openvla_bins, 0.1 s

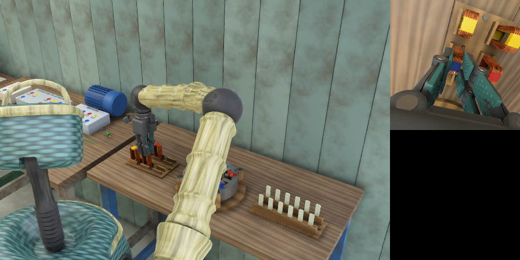R -194 77 1711, 1 87 49, 56 -41 72, 18. Camera 1007, -1 -87 -50

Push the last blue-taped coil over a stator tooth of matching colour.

129 119 123 128 125 126 0
